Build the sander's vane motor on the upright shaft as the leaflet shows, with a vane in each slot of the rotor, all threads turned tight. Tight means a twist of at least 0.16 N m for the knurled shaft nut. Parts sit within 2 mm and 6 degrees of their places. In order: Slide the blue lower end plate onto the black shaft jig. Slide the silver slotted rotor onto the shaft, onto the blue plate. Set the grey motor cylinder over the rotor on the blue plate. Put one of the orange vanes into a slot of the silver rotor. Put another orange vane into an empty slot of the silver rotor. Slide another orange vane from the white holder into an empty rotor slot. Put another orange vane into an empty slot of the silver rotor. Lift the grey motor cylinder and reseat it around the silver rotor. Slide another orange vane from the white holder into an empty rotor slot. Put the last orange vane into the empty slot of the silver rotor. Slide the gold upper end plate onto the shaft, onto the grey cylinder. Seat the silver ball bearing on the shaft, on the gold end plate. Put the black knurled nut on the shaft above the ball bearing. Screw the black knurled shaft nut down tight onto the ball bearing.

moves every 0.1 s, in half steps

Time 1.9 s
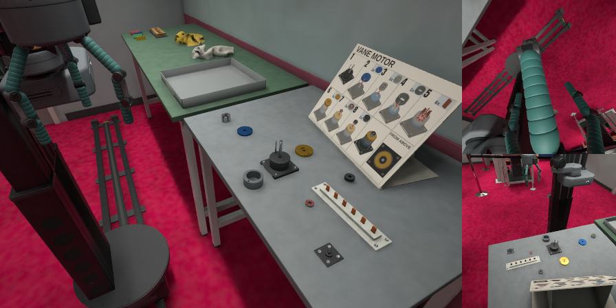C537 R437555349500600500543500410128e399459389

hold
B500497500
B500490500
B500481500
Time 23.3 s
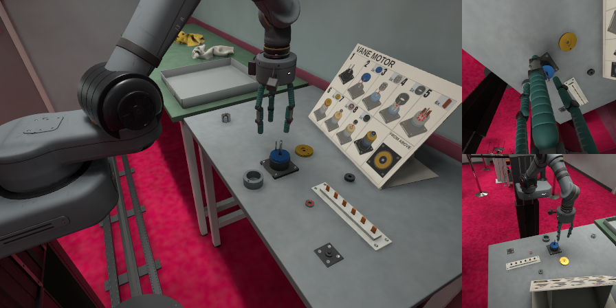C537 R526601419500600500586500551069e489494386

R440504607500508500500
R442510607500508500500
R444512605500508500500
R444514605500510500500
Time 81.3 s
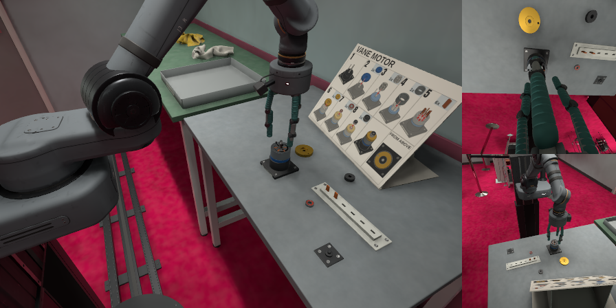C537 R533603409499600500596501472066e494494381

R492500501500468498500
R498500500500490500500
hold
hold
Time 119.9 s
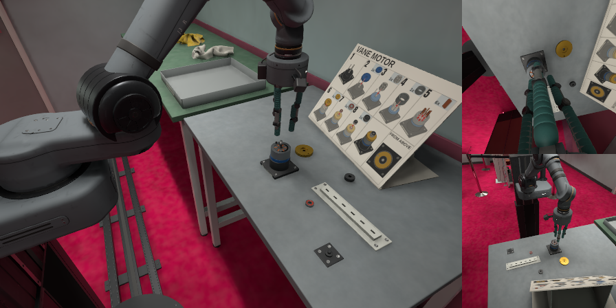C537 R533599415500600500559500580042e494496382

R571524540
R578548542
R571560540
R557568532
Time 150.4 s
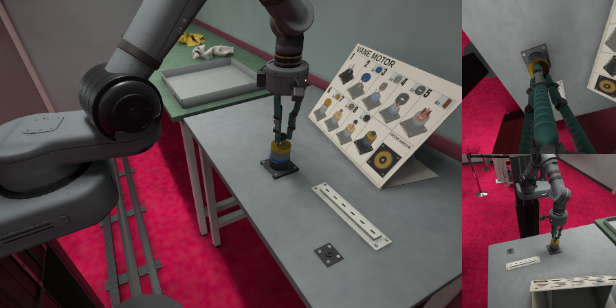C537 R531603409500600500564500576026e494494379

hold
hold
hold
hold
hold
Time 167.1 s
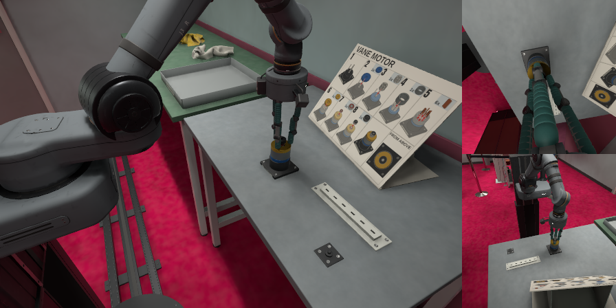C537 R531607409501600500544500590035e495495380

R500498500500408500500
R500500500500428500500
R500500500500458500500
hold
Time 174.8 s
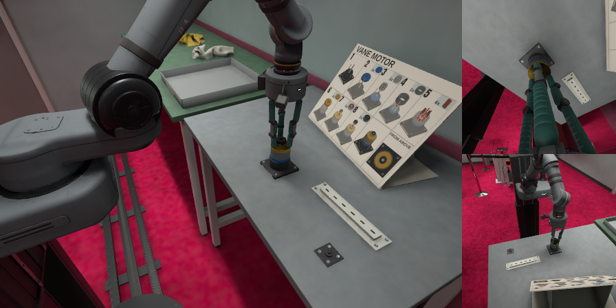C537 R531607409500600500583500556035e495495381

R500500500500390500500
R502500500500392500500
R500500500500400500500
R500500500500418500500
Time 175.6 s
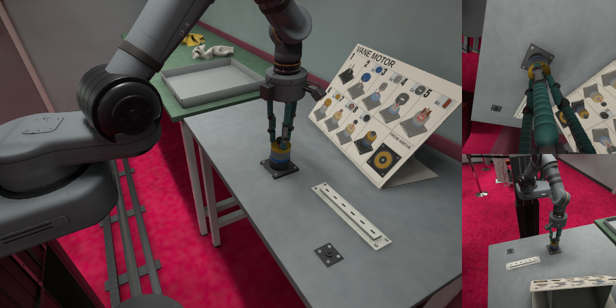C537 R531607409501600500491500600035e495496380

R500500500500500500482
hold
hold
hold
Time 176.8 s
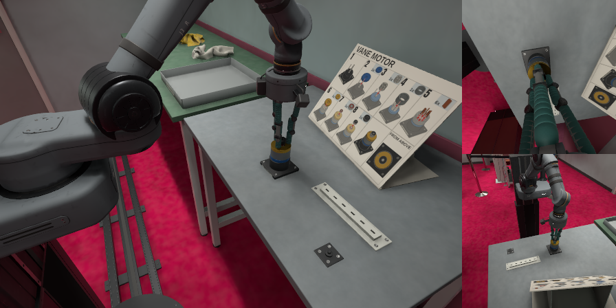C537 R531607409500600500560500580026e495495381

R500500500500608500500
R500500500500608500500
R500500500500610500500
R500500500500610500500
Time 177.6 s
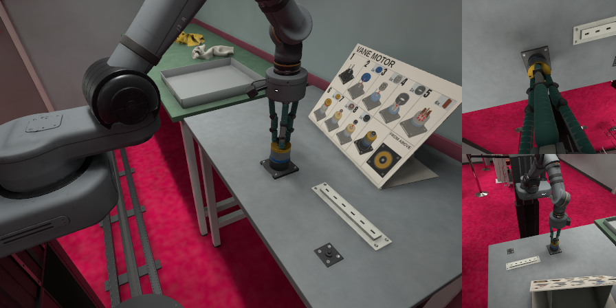C537 R531607409500600500576500435026e494494384

R500500500500610500500
R500500500500610500500
R500500500500610500500
R500500500500608500500
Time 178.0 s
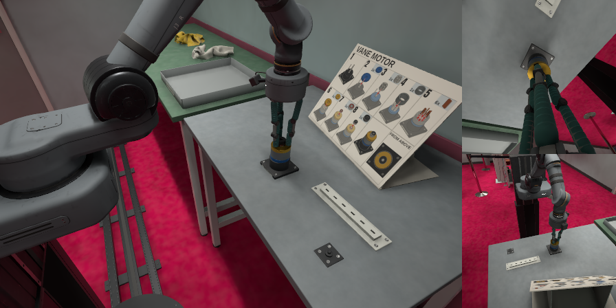C537 R531607409500600500503500400026e494494385

R500500500500608500500
R500500500500610500500
R500500500500610500500
R500500500500608500500
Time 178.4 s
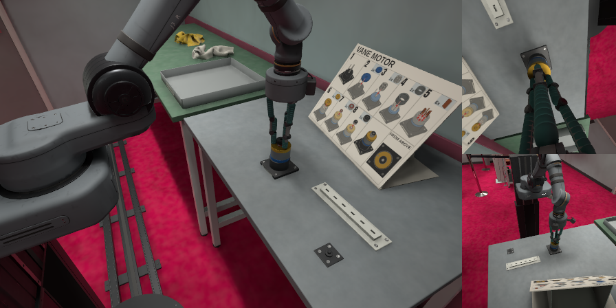C537 R531607409500600500436500423026e493494387

R500500500500608500500
R500500500500610500500
R500500500500610500500
R500500500500610500500e500502502
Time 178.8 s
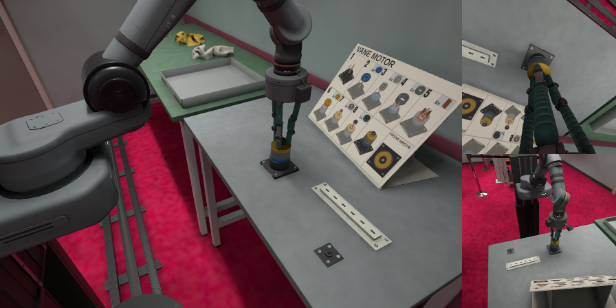C537 R531608409500600500400500505026e491494389

R500500500500608500500
R500500500500608500500
R500500500500602500500
R500500500500584500500
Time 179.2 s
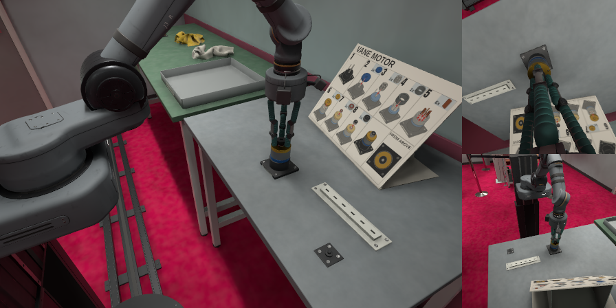C537 R531608409500600500426500568026e491495389

R500500500500558500500
R500500500500528500500
hold
hold
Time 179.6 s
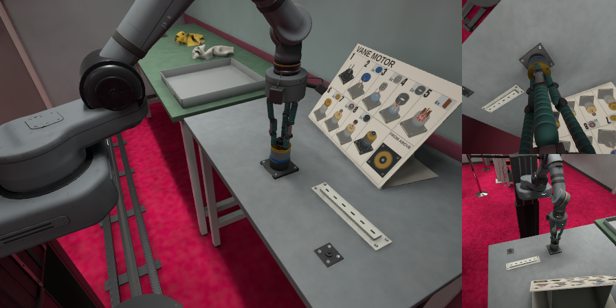C537 R531608409500600500447500585026e490495390

R500500500500500500510
R500500500500500500509
hold
hold
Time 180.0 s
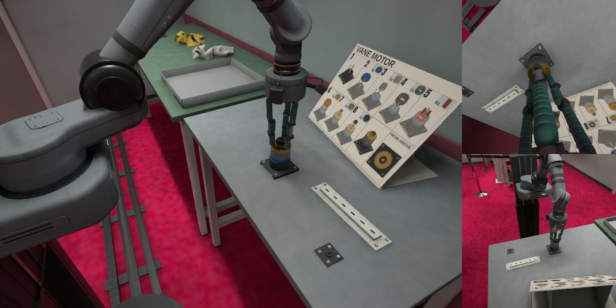C537 R531608409500600500447500585035e490495390

R500500500500498500500
R500500500500480500500
R500500500500456500500
R500500500500430500500
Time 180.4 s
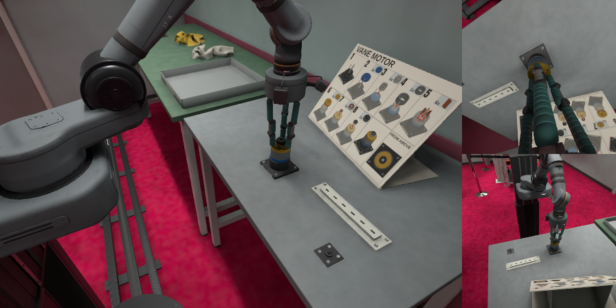C537 R531608409501600500429500570035e490495390

R500500500500410500500
R500500500500400500500
R500500500500396500500
R500500500500396502500
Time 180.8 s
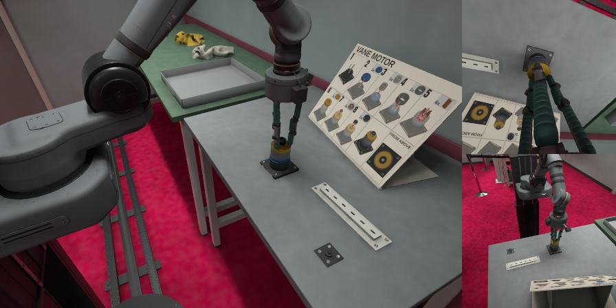C537 R531608409501600500400501502035e491494389

R500500500500398502500
R500500500500398500500
R500500500502396500500
R500500500500396500500
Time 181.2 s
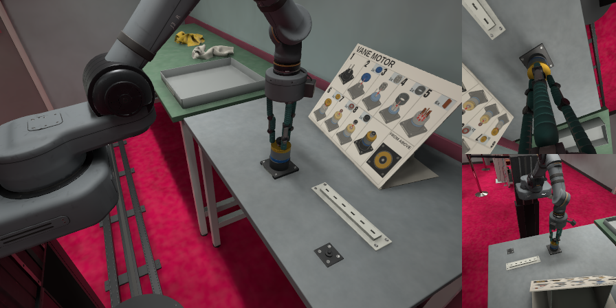C537 R531608409501600500427500432035e492494387

R500500498500398500500
R500500500500414502500
R500500500500434502500
R500500500500460500500
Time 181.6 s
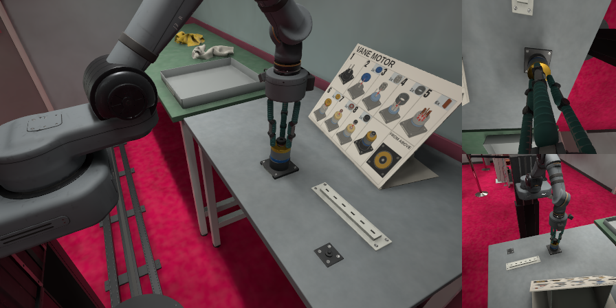C537 R531608409500600500477500403035e493494386

R500500500
hold
hold
R500500500500500500482
hold
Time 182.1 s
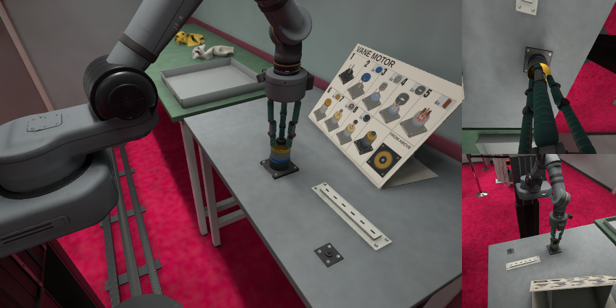C537 R531608409501600500480500402034e493494386

hold
hold
hold
hold
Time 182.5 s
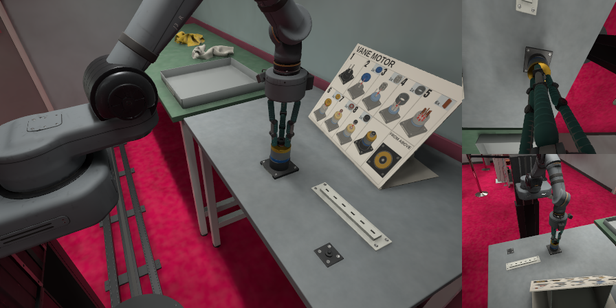C537 R531608409501600500480500402026e493494386

R500500500500510500500
R500500500500530500500
R500500500500556500500
R500500500500580500500
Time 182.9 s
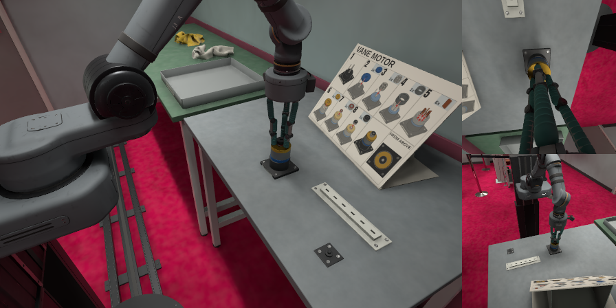C537 R531608409500600500452500413026e493494386

R500500500502596500500
R500500500502602500500
R500500500500602500500
R500500500500600500500
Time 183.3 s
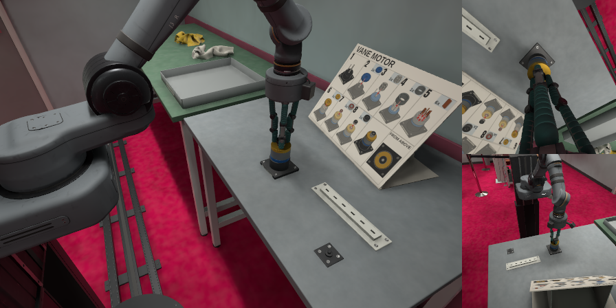C537 R531608409500600500408500461026e492494387

R500500500500594500500
R500500500500578500500
R500500500500560500500
R500500500500548500500
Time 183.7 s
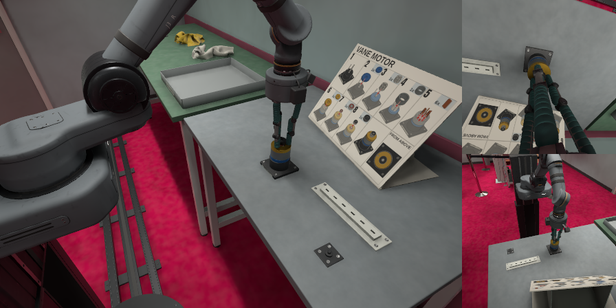C537 R531608409500600500403500523026e491495389

R500500500500540500500
R500500500500530500500
R500500500500520500500
hold
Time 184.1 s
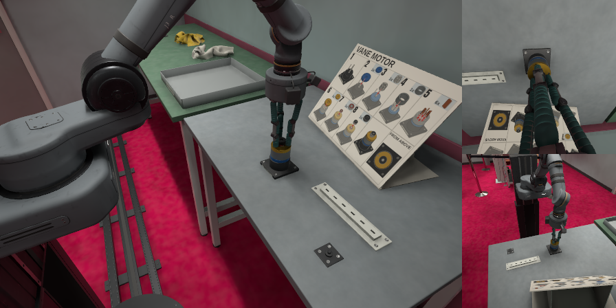C537 R531608409500600500409500541026e491495389

R500500500500504500500
hold
hold
R500500500500502500524
hold
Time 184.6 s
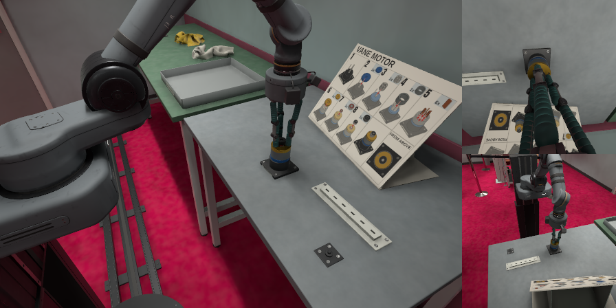C537 R531608409500600500409500541026e491495389

hold
hold
hold
hold
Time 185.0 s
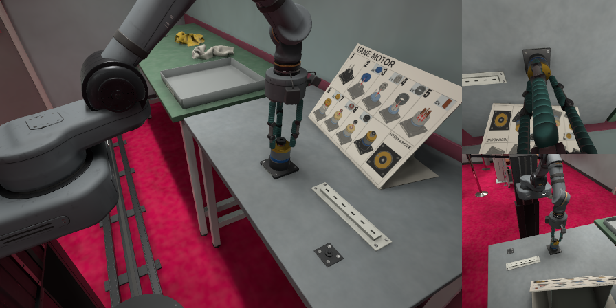C537 R531608409500600500409500542050e491495389

R500494500
R500476500
R500452500
R500422500
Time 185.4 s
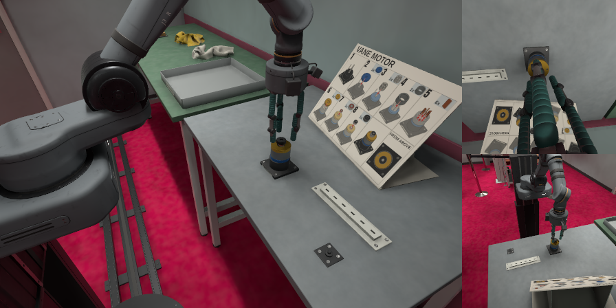C537 R531602409501600500409501542050e489492388

R500402500
R500396500
R500406500
R500428500
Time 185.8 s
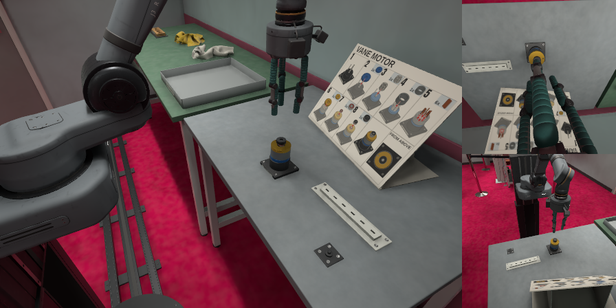C537 R531581409501600500409501542050e481485384

R500456500500500502500
R500482500
hold
hold
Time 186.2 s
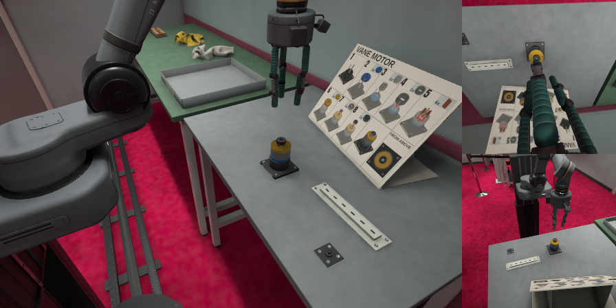C537 R531575409500600500409500542050e480484383

hold
hold
hold
hold
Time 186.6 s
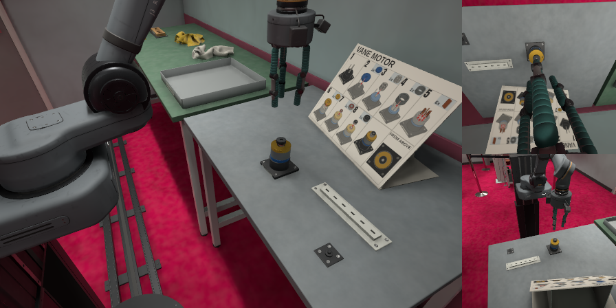C537 R531575409500600500409500542050e480484383

hold
hold
hold
hold
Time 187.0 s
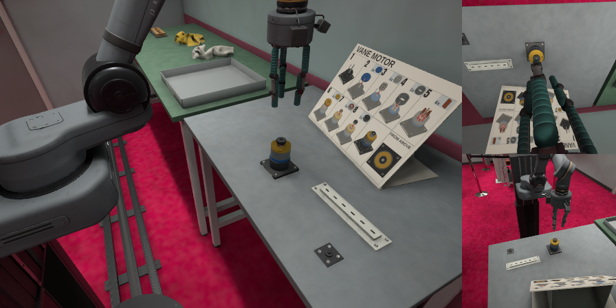C537 R531575409500600500409500542050e480484383

done
